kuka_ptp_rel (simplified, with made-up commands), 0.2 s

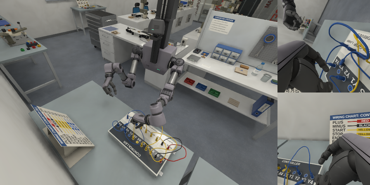R joints 42 -13 113 18 -102 38, 601 -84 260, 12 71 -69, 99 -11 6, 11, tips 15 28 124, 22 65 126, 5 43 74, -11 40 66, -27 37 59. L joints 67 6 52 57 -108 -97, 688 175 172, 33 -26 -91, 34 93 -14, 11, tips 15 -28 125, 22 -65 126, 5 -44 74, -11 -40 66, -27 -38 59. Torso joints 338. Base. Camera 1106 406 936, -64 -35 -68, -52 85 6

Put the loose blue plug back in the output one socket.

R: PTP_REL {A1 -0.62, A2 0.61, A3 -1.83, A4 2.06, A5 0.26, A6 -0.71}
L: PTP_REL {A1 -1.31, A2 -0.66, A3 -1.49, A4 -1.32, A5 0.66, A6 -2.11}
